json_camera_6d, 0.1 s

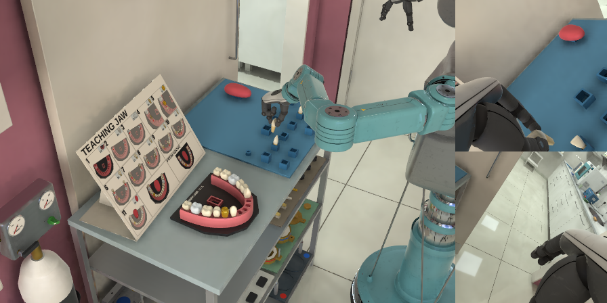R 601 -460 1955, -1 78 63, -68 -46 57, 96, tips 15 -12 123, 21 106 124, 4 106 125. L 143 -95 1713, -1 78 63, 82 36 -43, 2, tips 15 -33 125, 16 -56 125, 6 -45 65. Base. Camera 1133, 1 -78 -63
{"right": {"position": [0.601, -0.460, 1.955], "rotation": [-0.736, 0.419, -0.532, -0.677, -0.464, 0.571], "gripper": 0.096, "thumb": [0.015, -0.012, 0.123], "index": [0.021, 0.106, 0.124], "middle": [0.004, 0.106, 0.125]}, "left": {"position": [0.143, -0.095, 1.713], "rotation": [0.565, -0.515, 0.644, 0.825, 0.364, -0.432], "gripper": 0.002, "thumb": [0.015, -0.033, 0.125], "index": [0.016, -0.056, 0.125], "middle": [0.006, -0.045, 0.065]}, "base": [0.000, 0.000, 0.000]}

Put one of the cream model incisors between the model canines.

{"right": {"position": [0.601, -0.460, 1.955], "rotation": [-0.736, 0.420, -0.531, -0.677, -0.464, 0.571], "gripper": 0.096, "thumb": [0.015, -0.012, 0.123], "index": [0.021, 0.106, 0.124], "middle": [0.004, 0.106, 0.125]}, "left": {"position": [0.128, -0.061, 1.672], "rotation": [0.580, -0.509, 0.637, 0.815, 0.373, -0.444], "gripper": 0.000, "thumb": [0.016, -0.040, 0.122], "index": [0.017, -0.050, 0.123], "middle": [0.006, -0.045, 0.065]}, "base": [0.000, 0.000, 0.000]}
